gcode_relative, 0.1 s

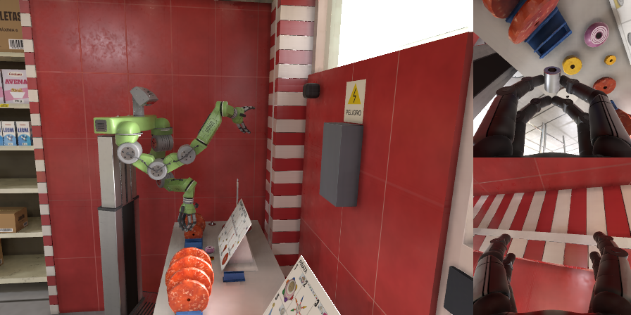R 647 178 773, 44 86 -26, 12 23 97, 126, tips 18 -74 147, 18 74 147, -18 74 147, -18 -74 147. L 328 -46 149, -5 -13 -99, 92 -40 1, 19, tips 19 17 147, 18 -18 146, -18 -7 143, -18 7 143. Base. Camera 919 -1637 864, -18 97 -17, 98 19 1

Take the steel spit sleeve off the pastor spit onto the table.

T2 G91 G1 X-11.6 Y-9.7 Z-16.5 A0.2 B0.0 C-3.8 S5.0
